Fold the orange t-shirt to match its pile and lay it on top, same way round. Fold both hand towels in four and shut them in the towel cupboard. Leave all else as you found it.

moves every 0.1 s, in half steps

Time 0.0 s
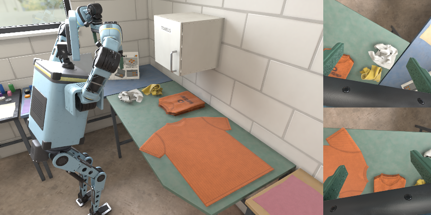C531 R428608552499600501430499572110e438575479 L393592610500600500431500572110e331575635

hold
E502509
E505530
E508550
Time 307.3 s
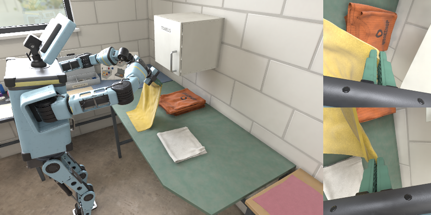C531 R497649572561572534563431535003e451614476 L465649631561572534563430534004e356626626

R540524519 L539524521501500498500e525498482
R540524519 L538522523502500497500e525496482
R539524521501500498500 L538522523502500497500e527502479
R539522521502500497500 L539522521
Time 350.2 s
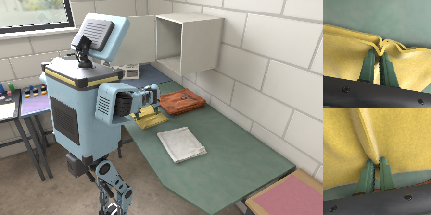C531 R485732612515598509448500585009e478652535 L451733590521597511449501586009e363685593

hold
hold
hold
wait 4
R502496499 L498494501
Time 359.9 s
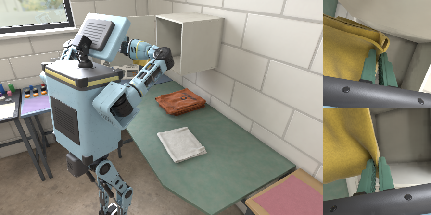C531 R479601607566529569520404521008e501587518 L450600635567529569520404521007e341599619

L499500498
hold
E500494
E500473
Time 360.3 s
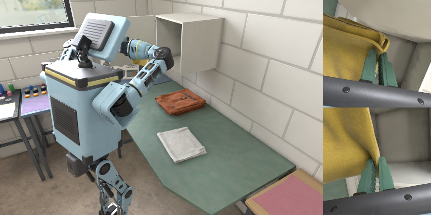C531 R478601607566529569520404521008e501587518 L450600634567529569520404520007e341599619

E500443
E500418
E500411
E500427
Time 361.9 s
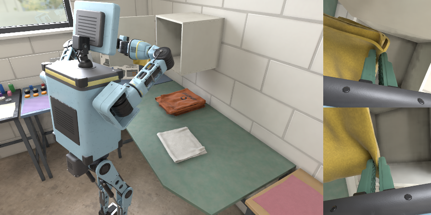C531 R479601607566529569520404521008e501587518 L450600634567529569520404520007e341600619

hold
hold
hold
hold
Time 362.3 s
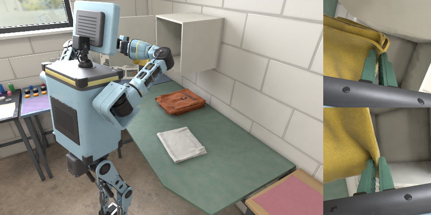C531 R479601607566529569520404521008e501587518 L450600634567529569520404520007e341600619

hold
hold
hold
hold
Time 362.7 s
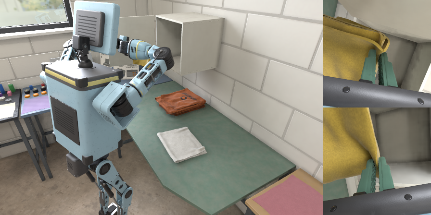C531 R479601607566529569520404521008e501587518 L450600634567529569520404520007e341600619

hold
hold
hold
hold
hold
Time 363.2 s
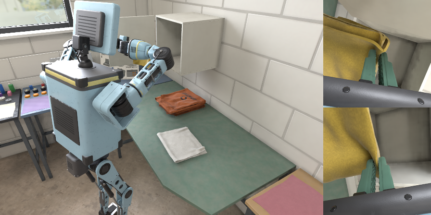C531 R479601607566529569520404521008e501587518 L450600634567529569520404520007e341600619

Le502510503
Le510532510
Le518550514
Le523558513
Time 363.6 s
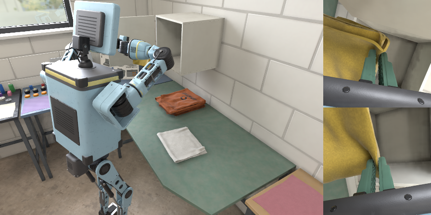C531 R479601607566529569520404521008e501587518 L450600634567529569520404521007e343606621

Le526558510
Le529558508
L503502500e531560507
Le535560503
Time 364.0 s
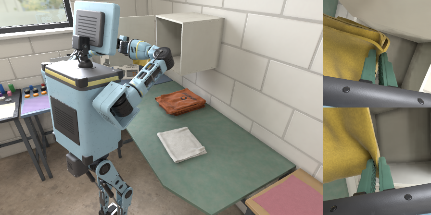C531 R479601607566529569520404521008e501587518 L450600634567529569520404521007e349618623

Le537562499
Le540562496
Le544560491
L502502499501500502500e547562489
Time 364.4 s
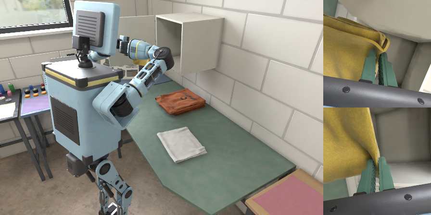C531 R479601607566529569520404521008e501587518 L450600635567529569520404521007e357632622

Le550560483
Le555560480
Le557556476
Le558554470
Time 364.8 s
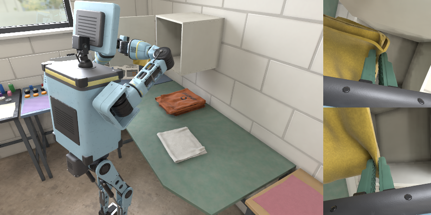C531 R479601607566529569520404521008e501587518 L450600635567529569521404521007e369645618

Le560548466
L500498497e562544462
L502500499500500500500e564542458
Le564536452
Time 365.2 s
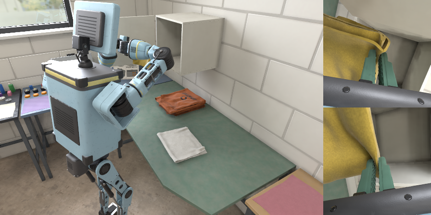C531 R479601607566529569520404521008e501587518 L450600634567529568521404520007e383654609

Le563532448
Le564526445
Le561522445
Le560514443
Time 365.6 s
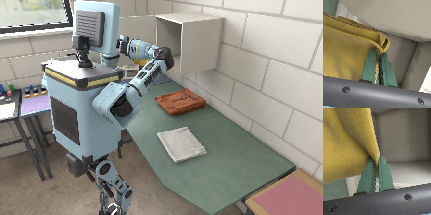C531 R479601607566529569520404521008e501587518 L450600635567529568520404521007e397660598

Le540508461
hold
L499500498
hold
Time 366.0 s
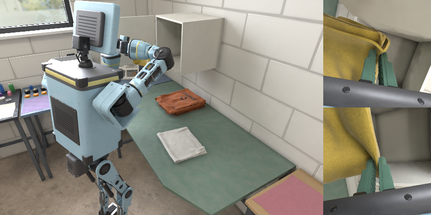C531 R479601607566529569520404521008e501587518 L450600635567529569521404521007e402661593

hold
hold
hold
hold
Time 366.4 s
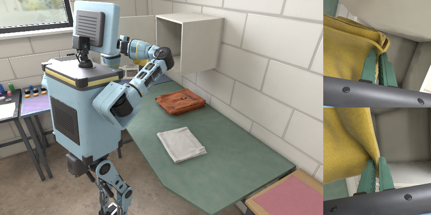C531 R479601607566529569520404521008e501587518 L450600634566529569520404521007e402661593

hold
R520500520 L519502521502500499500
R539502540 L538502542
R548506549 L547504550
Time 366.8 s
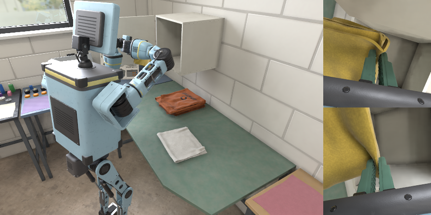C531 R484601612566529569520404521008e501588519 L455601640567529569520404520007e402660593

R544504547 L545502548
R542502544 L543504545
R541502539 L538502542e509488498
R527502525 L523500526e508492497
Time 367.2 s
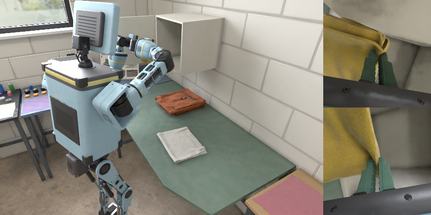C531 R493602621566529569520404521008e501591520 L464601650567529569520404520007e403657594

Le502498499
L500500500
R499498498
hold
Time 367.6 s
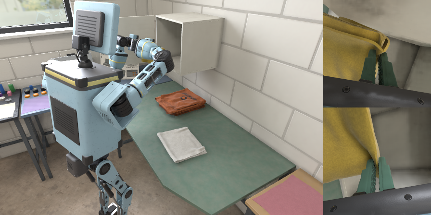C531 R493602622566529569520404521008e501592520 L464601650567528569520404520007e403657594

hold
hold
hold
hold
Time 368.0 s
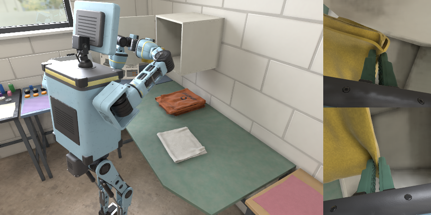C531 R494602622566529569520404521008e501592520 L464601650567528569520404520007e403657594

hold
hold
hold
hold
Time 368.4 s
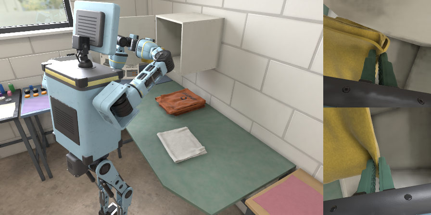C531 R494602622566529569520404521008e501592520 L464601650567528569520404520007e403657594

hold
hold
hold
hold
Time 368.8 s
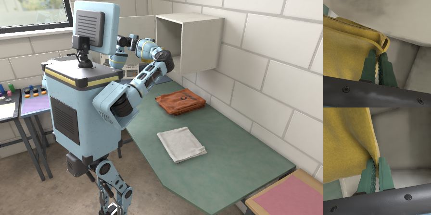C531 R494602622566529569520404521008e501592520 L464601650567528569520404520007e403657594

hold
hold
hold
hold
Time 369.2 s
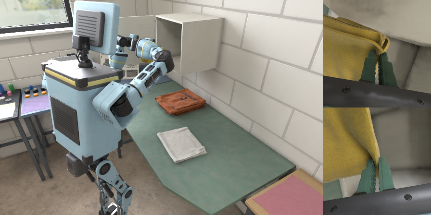C531 R494602622566529569520404521008e501592520 L464601650567528569520404520007e403657594

hold
hold
hold
hold
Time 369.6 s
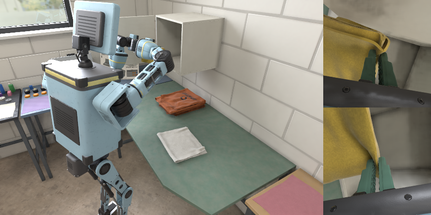C531 R494602622566529569520404521008e501592520 L464601650567528569520404520007e403657594

hold
hold
hold
hold
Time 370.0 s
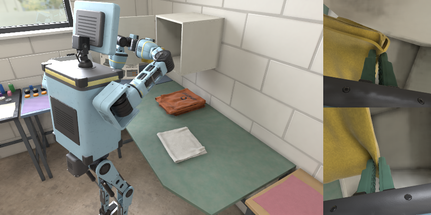C531 R494602622566529569520404521008e501592520 L464601650567528569520404520007e403657594

B503503494
B511509481
B521517464
L500506510499498498500 B530523451
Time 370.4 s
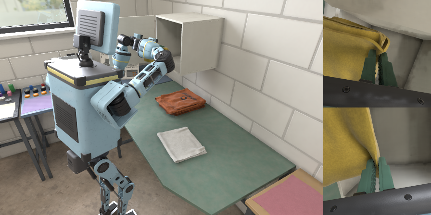C531 R502601621571528564521404519008e502592520 L475601651572528564521404518007e409657599

B535527443
L503502506500500500500 B536528441
B534526443
B528522452
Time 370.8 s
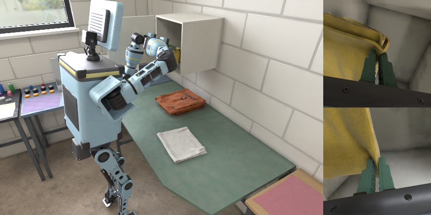C531 R521602623580529552524404516008e505592521 L499602657581528552523404516007e427657615

B520516465
B510508482
hold
hold
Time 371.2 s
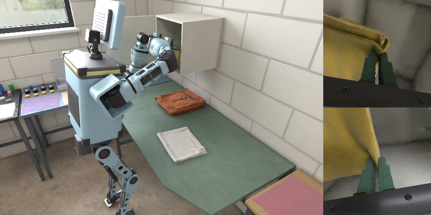C531 R529602621584529547525404514008e507592521 L510602656584528547525404514007e435657621

hold
hold
hold
hold
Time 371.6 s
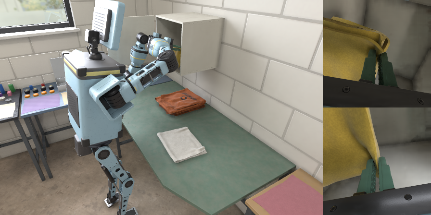C531 R529602621584529547525404514008e506592521 L509602656584528547525404514007e435657620

hold
hold
hold
hold
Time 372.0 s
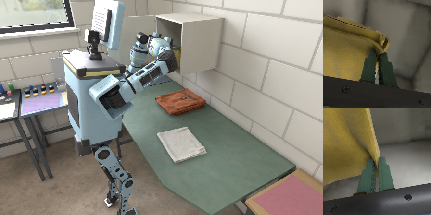C531 R529602620584529547525404514008e506592521 L509601656584528547524404514007e435657620

hold
hold
E507511
E518527
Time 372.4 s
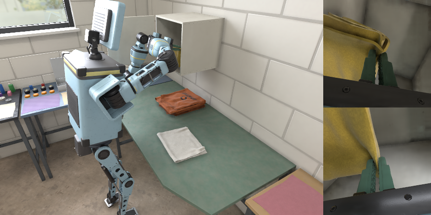C531 R529602620584529547525404514008e506592521 L509601656584528547524404514007e435657620

E525537
E520531
hold
hold
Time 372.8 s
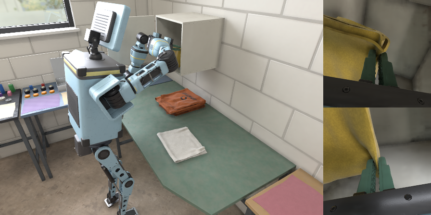C531 R529602621584529547525404514008e506592521 L509601656584528547524404514007e435657620

hold
hold
hold
hold
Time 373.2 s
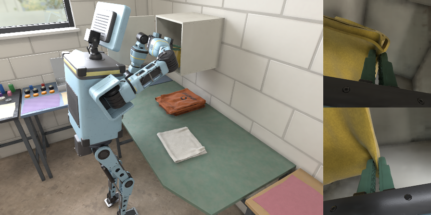C531 R529602621584529547525404514008e506592521 L509601656584528547524404514007e435657620

hold
hold
hold
hold
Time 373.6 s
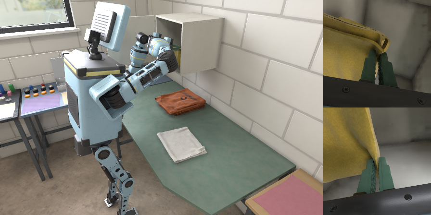C531 R529602620584529547525404514008e506592521 L509601656584528547524404514007e435657620

hold
hold
hold
hold
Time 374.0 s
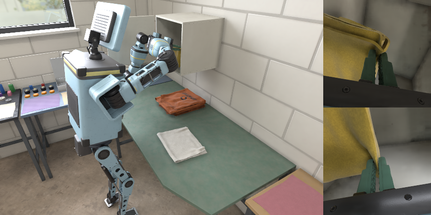C531 R529602620584529547525404514008e506592521 L509601656584528547524404514007e435657620

hold
hold
hold
hold
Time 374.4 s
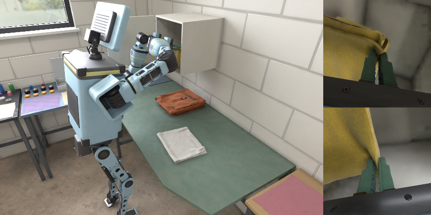C531 R529602620584529547525404514008e506592521 L509601656584528547524404514007e435657620

hold
hold
hold
hold
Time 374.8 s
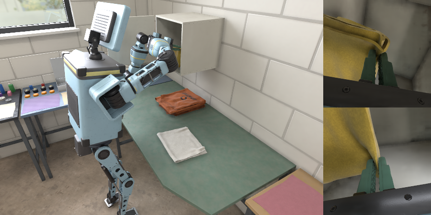C531 R529602620584529547525404514008e506592521 L509601656584528547524404514007e435657620

hold
hold
hold
hold
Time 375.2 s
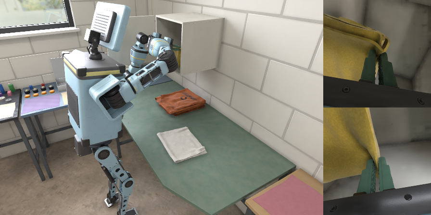C531 R529602620584529547525404514008e506592521 L509601656584528547524404514007e435657620

hold
R519498511 L519500511
R540498524501500498500 L540498524
R549500529 L549500529501500498500
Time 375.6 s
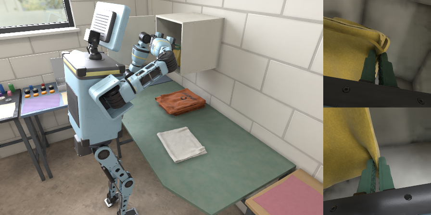C531 R535601624584528547525404514008e506593523 L515601659584528547524404514007e435655621

R548500527501500498500 L549500529
R546498526 L546498526
R545498525503502497500 L545496525501502498500
R540500524 L540500524
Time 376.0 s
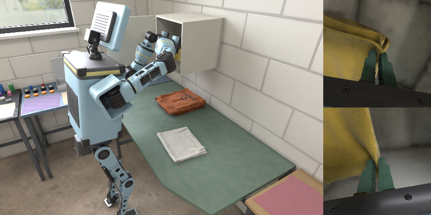C531 R545601629585527546524404513008e504595527 L525601665584527546524404513007e437650622

R539504522 L537502524503500497500
R536504520501498498500 L536500520
R537502518 L536502520
R537500518500500497500 L534502518501500498500
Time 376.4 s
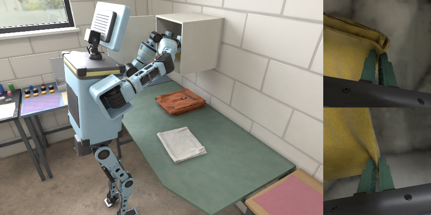C531 R553602634585526547523403512008e502598531 L533602670585526546523403513007e438645623

R536502520 L536502520
R534504521501500498500 L536502520501500498500
R536502520 L536502520
R537502518501500498500 L536502520503500497500
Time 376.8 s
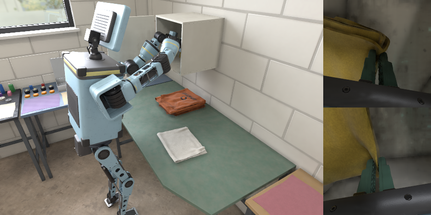C531 R561602639585525547522403512008e497601538 L542602674585525547522403512007e440638624

R534502518 L531500519
R519502511501500498500 L518500510
L505498504
hold
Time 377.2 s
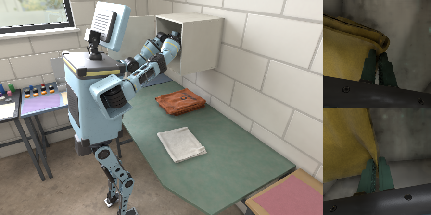C531 R564602641585524547521403512008e492603543 L545602676585524547521403512007e440633624

hold
hold
hold
hold
